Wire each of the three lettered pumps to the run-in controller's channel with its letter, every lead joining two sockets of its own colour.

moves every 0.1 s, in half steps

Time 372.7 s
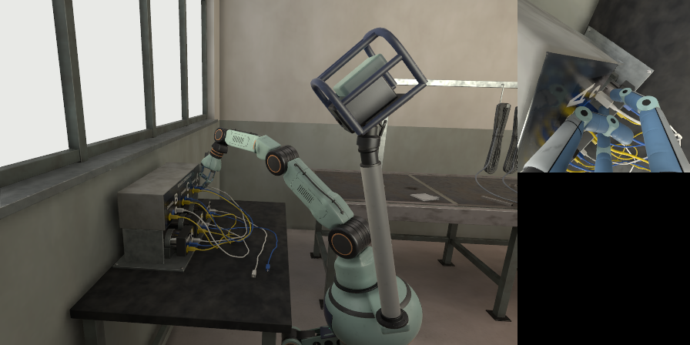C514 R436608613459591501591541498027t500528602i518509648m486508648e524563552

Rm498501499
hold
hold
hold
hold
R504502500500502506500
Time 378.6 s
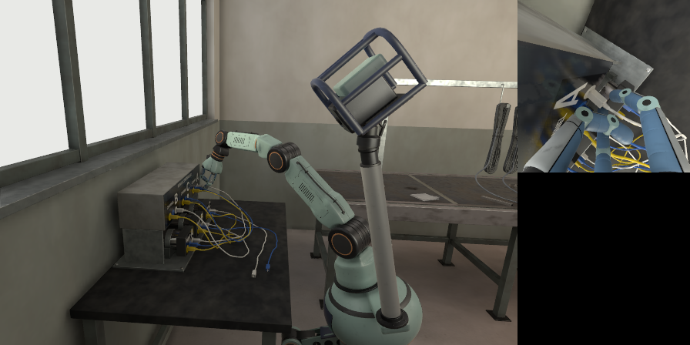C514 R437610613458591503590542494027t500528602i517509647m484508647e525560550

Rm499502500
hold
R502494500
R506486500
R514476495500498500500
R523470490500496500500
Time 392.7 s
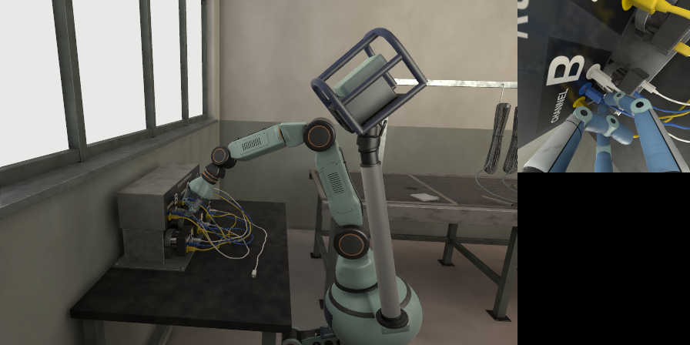C514 R435610526444582491583555490016t500528602i509504646m491505647e550532510

Ri491497497m518491491
Ri486496494m520490487
Ri480495491m521490485
Ri477496488
Ri475497486
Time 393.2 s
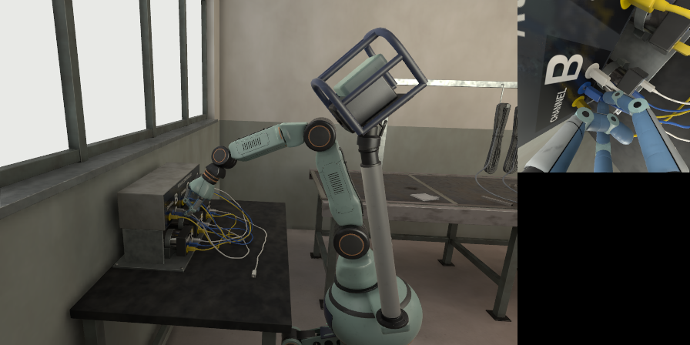C514 R435610526444583491583555490014t500528602i509502647m493502646e550532510

Ri473499484m522492485
hold
hold
R494498496
R492498495
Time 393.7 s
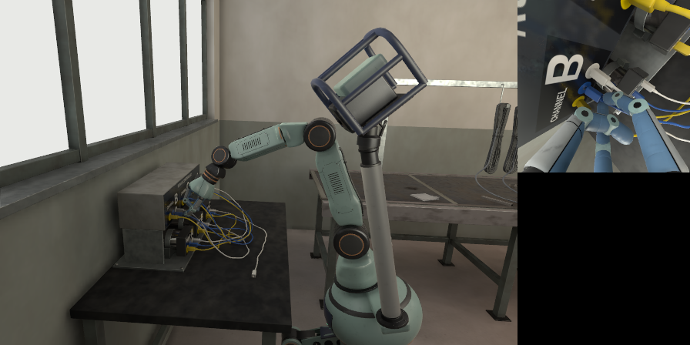C514 R435610526444583491583555490014t500528602i508503646m493503647e550532510

R486496495500500502500
R482494497
R478494499
R476496500
R472496502i496488495m508496495
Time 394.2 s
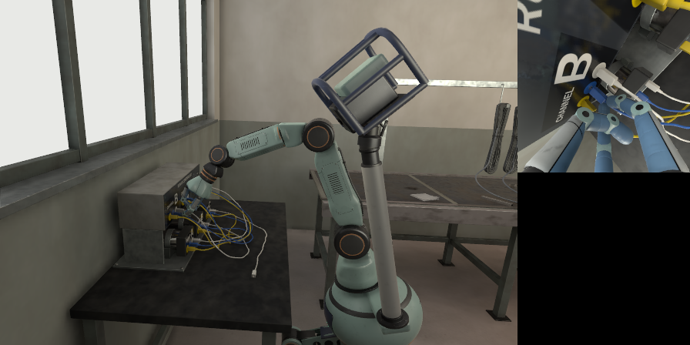C514 R433609524444583491583555490018t500528602i506511647m492506647e548532510

R470496502i494481491m511492491
R474500502500502500500i492474487m512485489
R480502501500502496500i488472485m513482489
R482502499499500490500m513483489
R488504499499500484500i489474487m513486490
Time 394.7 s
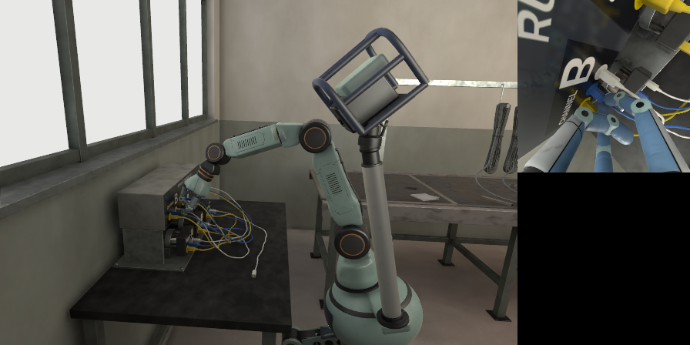C514 R432609525449586491586550489015t500528602i509503645m492503645e545534511

R488504499499500486500
R488504499499500490500
hold
R484502501500500500500
hold
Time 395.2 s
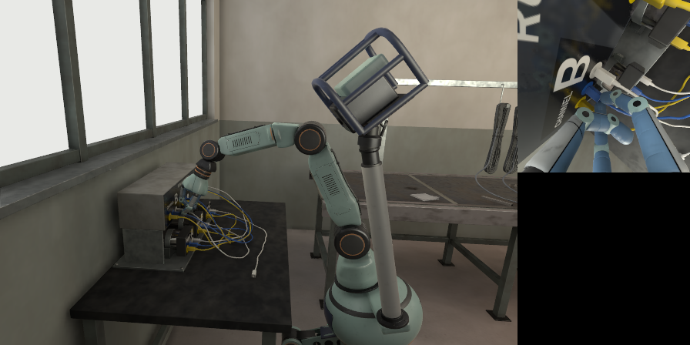C514 R433609525458590490590541489014t500528602i509498644m492498644e542535511

hold
Ri512507500m488507500
Ri510506499m489506499
Ri511505499m489506499
R496500498i513506499m487506500
Ri518506502m495502502
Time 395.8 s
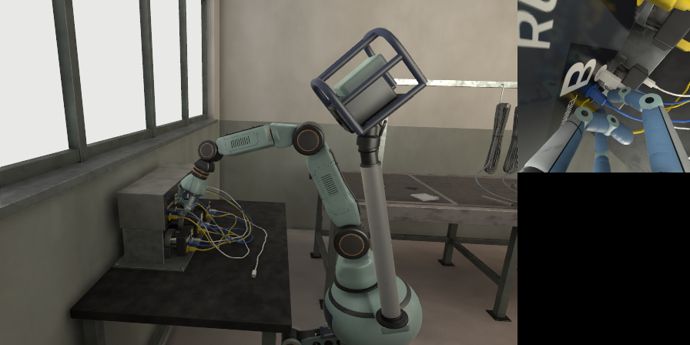C514 R431609524457590490590542489030t500528602i519505642m480506642e541535512

Ri519505505m499500503
Ri513501505m504497503
Ri505495504m506494502
Ri498491503m505493502
Ri493488501m502494501
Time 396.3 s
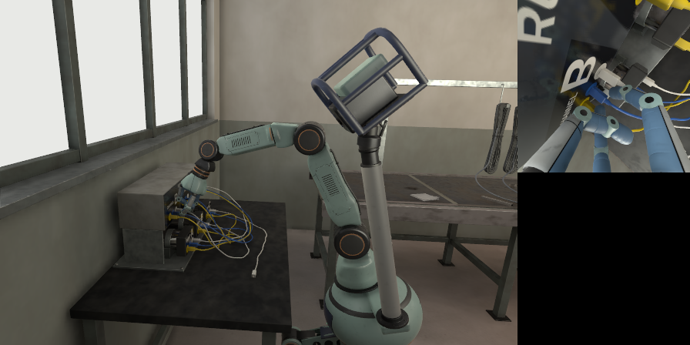C514 R432609524457590490590542489027t500528602i520503646m485501646e542535511

Ri492489501m498501500
Ri494494500m496504499
R498502502i499501499m496506498
R502502504501500508500i506508498m495506498
R506502506501500518500i508512499m498502499
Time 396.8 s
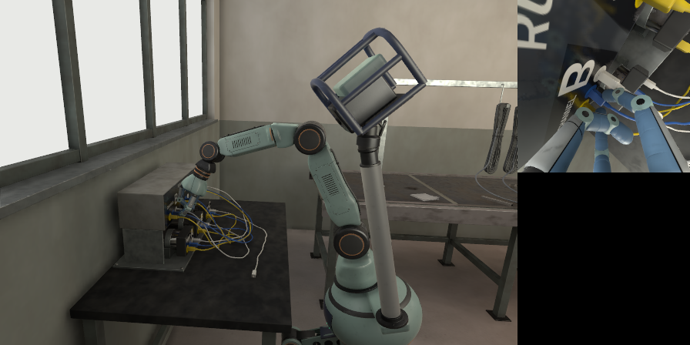C514 R431609525453588491588546489025t500528602i514500644m481506644e543535511

R510502507499498522500i507512498m499500500
R508504507499498520500i509512499m501499501
R504504506501500512500i513510501m501499501
R502504504i510503504
Ri504496505
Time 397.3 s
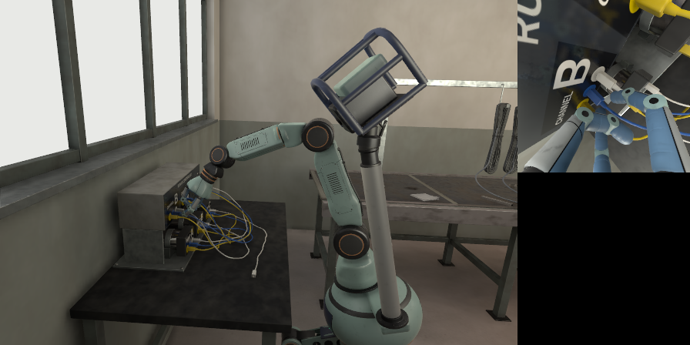C514 R433610526443582491582556490029t500528602i518508641m481505645e549532510

Ri499489503
Ri494495502m512499501
Ri488495500m515497499
Ri487498500m514497498
Ri487497500m517495496
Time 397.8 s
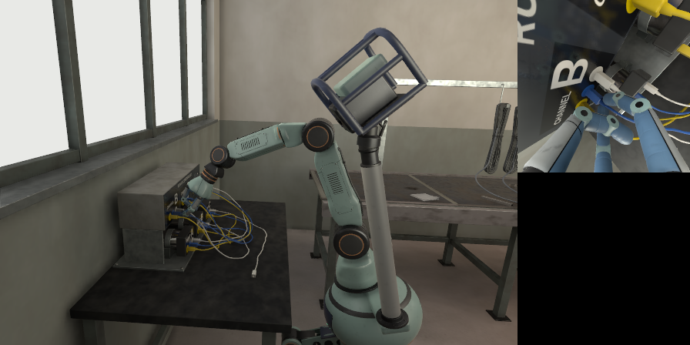C514 R433610526444582491583555489016t500528602i507503645m489506647e549532510

Ri493498499m518495494
Ri492498497m520494492
Ri490497494
Ri488497491
Ri487498491
Ri486499491
Ri483499489
hold
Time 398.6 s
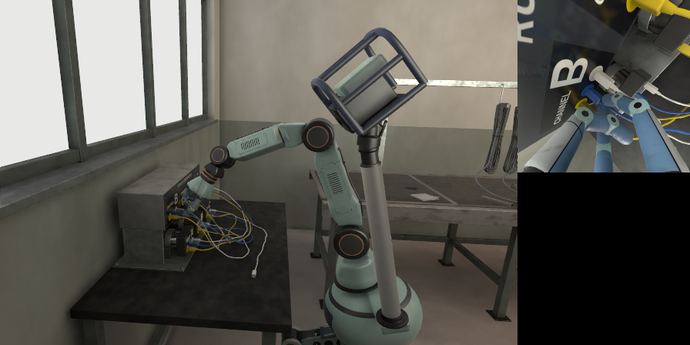C514 R433610526444582490583555489014t500528602i506502644m491506649e549532510

hold
hold
hold
Ri515509504m491505501
Ri514508502m489506499
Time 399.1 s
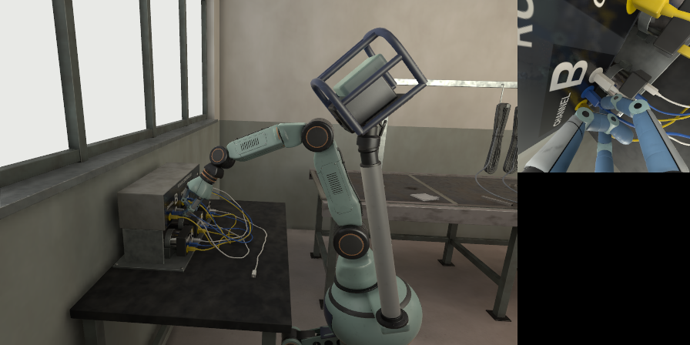C514 R433610526444582491582556489014t500528602i504503642m492508649e548532510

Rm489506499
Ri514507503m491504499
Ri508504504m498500500
Ri505502504m501497500
Ri503501503
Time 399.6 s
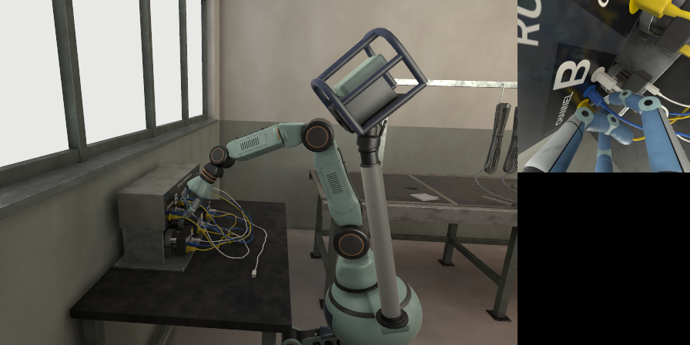C514 R433610526443582491582556490029t500528602i514509644m482512648e548532510

Rm502498499
Ri503501502m501499499
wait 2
R502494500
R506486500
R516476499500498500500
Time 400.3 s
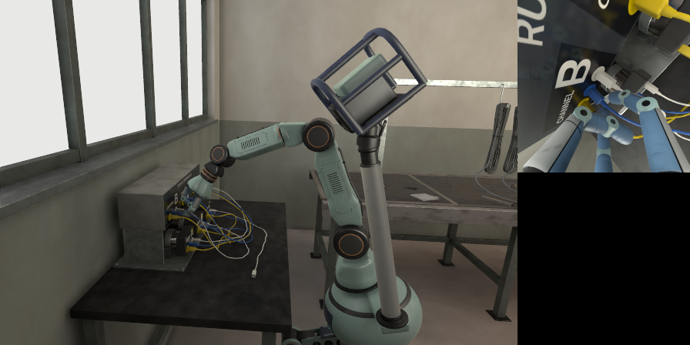C514 R433608526444582491582556489027t500528602i515509646m484510647e549532510

R524470496500496500500
R536472492500488498500
R547480487502480498500
R555492484504472498500
R563504480504466496500
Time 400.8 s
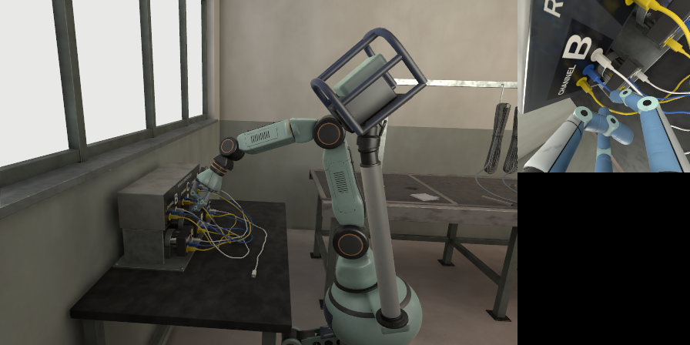C514 R444603523446583484584555502028t500528602i516510646m484510647e558529508

R567510478504464494500
R567510476504462496500
R567510476504462496500
R567512476506462496500
R565518476506462496500
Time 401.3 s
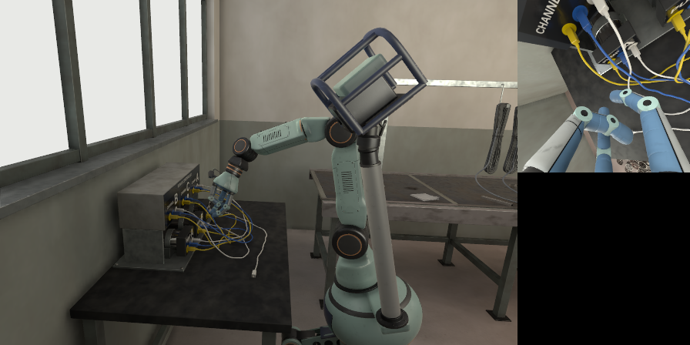C514 R462605516457585471579551533028t500528602i516510646m484510647e567527504

R561526476506462498500
R555534476506462498500
R550538475506462498500
R550542473506462498500
R550544473504462498500
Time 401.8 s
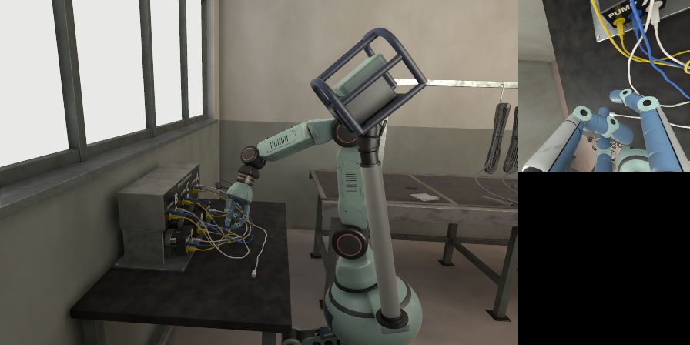C514 R478615509470588462563548561028t500528602i516510646m484510647e572526503

R550546475504462500500
R550546475506462500500
R550544473506462500500
R548544473506462500500
R547546477506464502500
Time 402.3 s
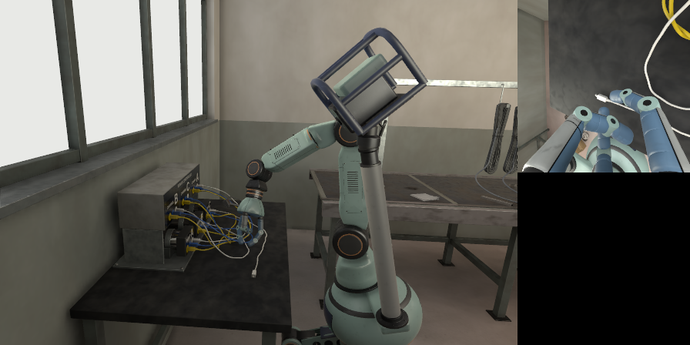C514 R492627502484590459537544582028t500528602i516510646m484510647e573526503

R541546479506466502500
R531544484504468502500
R521540489504472500500
R510530495502482500500
R502520498502490500500
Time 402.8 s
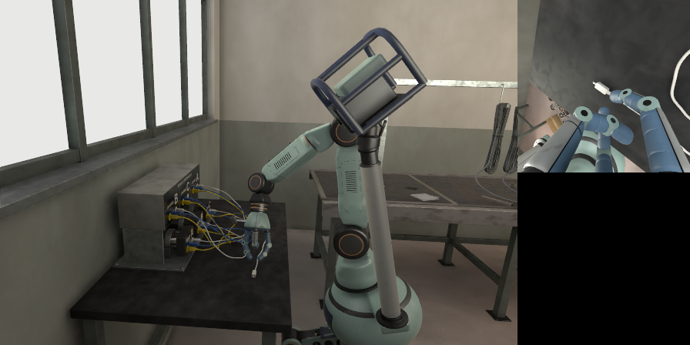C514 R500638498494591459514541590028t500528602i516510646m484510647e569527505

hold
R500502500500498500500
hold
R500500500
hold
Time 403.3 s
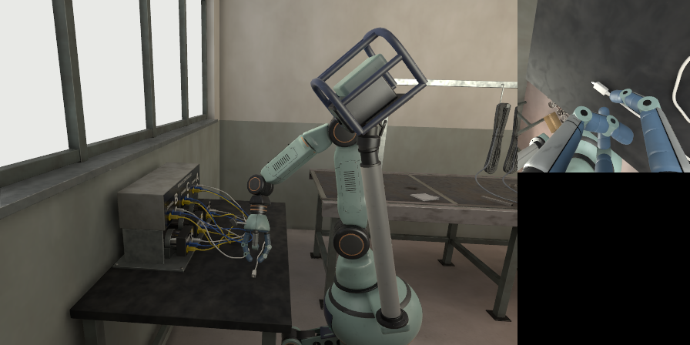C514 R500639498495591459511541590028t500528602i516510646m484510647e568527505

hold
R499508492
R497516484
R497524478
R496528474500498502500
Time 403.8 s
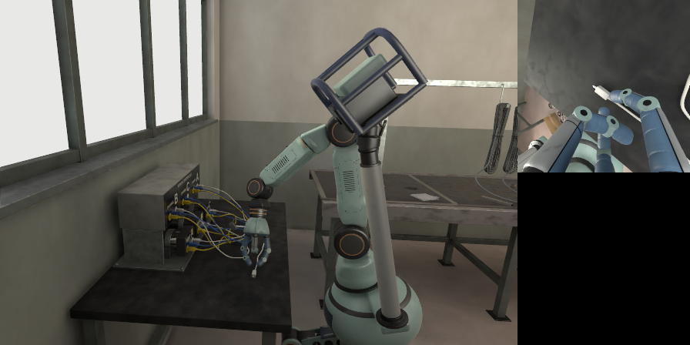C514 R500642495495591459512541590028t500528602i516510646m484510647e566527506

R499526480
R499518490500500500500
R500512496
R500508498
R500504498
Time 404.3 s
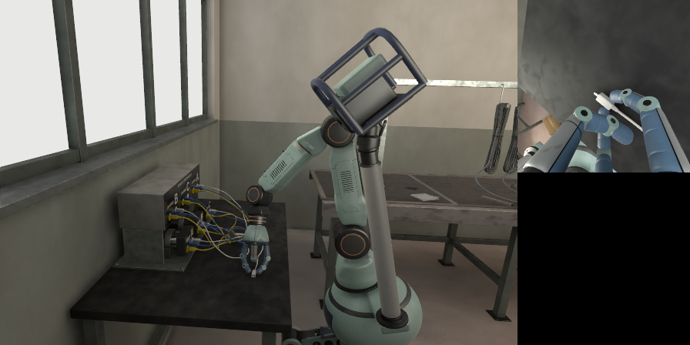C514 R499647492495591459511541591028t500528602i516510646m484510647e563528507

hold
hold
hold
hold
hold
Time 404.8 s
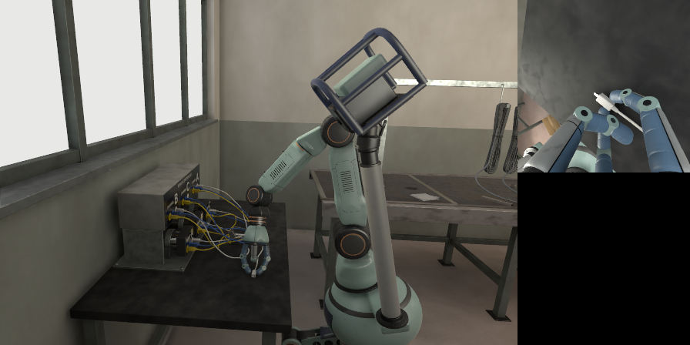C514 R499647492495591459511541591028t500528602i516510646m484510647e563528507

Ri487493498m513492498
hold
hold
Ri483492494m517493493
Ri481493492m519493491
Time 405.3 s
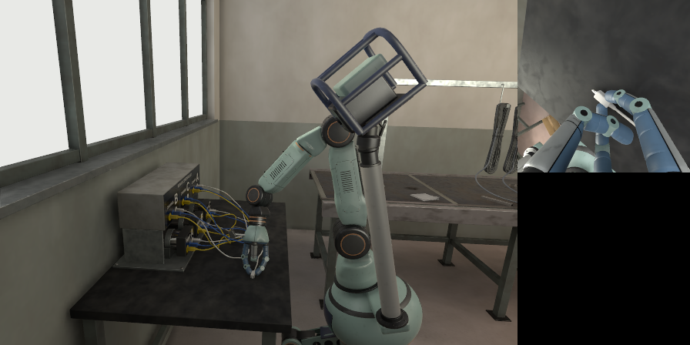C514 R499647492495591459511541591019t500528602i512503648m488502648e563528507

Rm519495491
Ri482497491m519497491
hold
hold
R500494500
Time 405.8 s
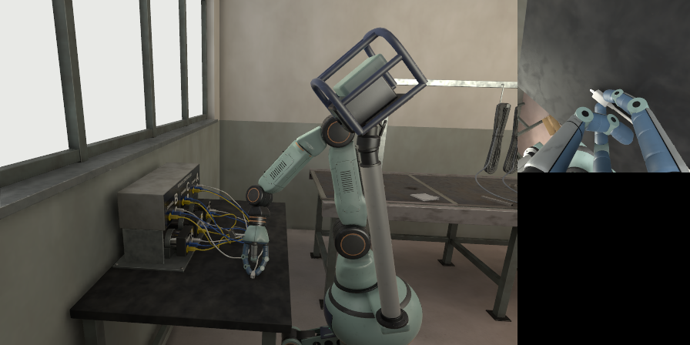C514 R499647492495591459511541591019t500528602i511501648m488501648e563528507

R498486502500502500500
R495468508500506500500
R491450515500512500500
R485434523500522500500
R478424533500530500500
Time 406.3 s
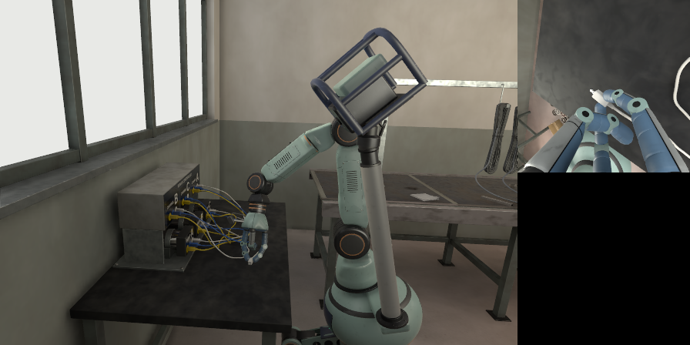C514 R496634496490591460522541589019t500528602i511501648m488501648e571527505

R473422544498534500500
R469424552498536500500
R466426558498536500500
R462430563500536500500
R458438567500536500500
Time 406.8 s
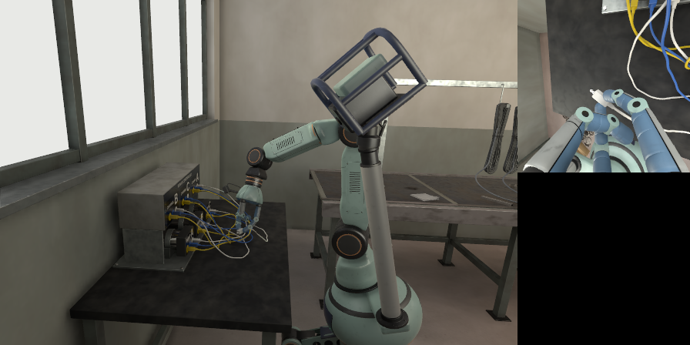C514 R487614511477591465550542576019t500528602i511501648m488501648e576526501

R454448571500538502500
R448462571500536502500
R445470576500536502500
R441476578500536502500
R439478580500538502500
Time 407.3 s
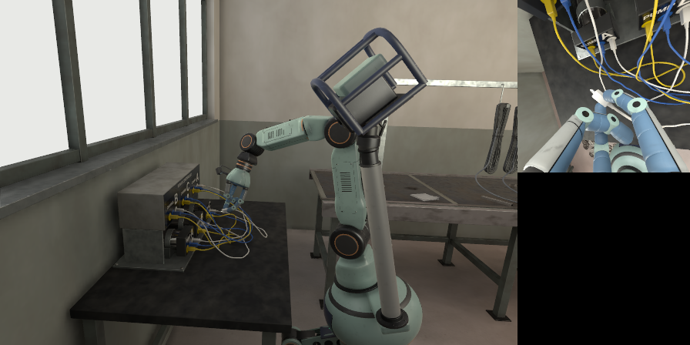C514 R472605532465590474572543554019t500528602i511501648m488501648e567527503

R439480578500538502500
R441484580500538502500
R443488584500538502500
R445492586500538502500
R447494586500538502500
